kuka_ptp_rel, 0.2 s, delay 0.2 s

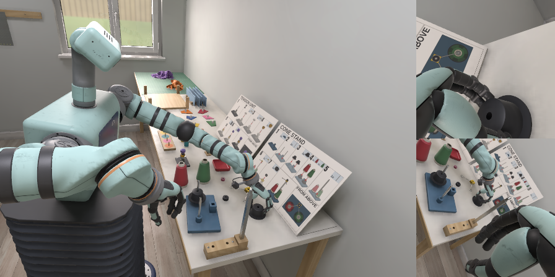R joints 72 132 -57 131 156 -61 -16, 330 -337 312, 0 1 -100, 70 72 0, 22, tips 13 22 105, 20 57 105, 5 57 105. L joints 72 17 -56 52 62 -60 43, 658 2 30, 0 0 -100, -92 40 -1, 41, tips 13 -9 105, 20 -62 105, 5 -63 105. Torso joints 236. Base. Camera 376 -724 701, 7 89 -46, 100 -3 8

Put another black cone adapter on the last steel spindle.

R: GRIP(22.4)
L: PTP_REL {A1 0.31, A2 0.45, A3 0.31, A4 0.86, A5 0.45, A6 -1.02, A7 0.43}
L: GRIP(23.6)
L: SET_thumb({thumb_x 0.4, thumb_y -2.4, thumb_z -1.1})
L: SET_index({index_x -0.2, index_y 2.0, index_z -0.1})
L: SET_middle({middle_x 0.0, middle_y 3.3, middle_z -0.5})
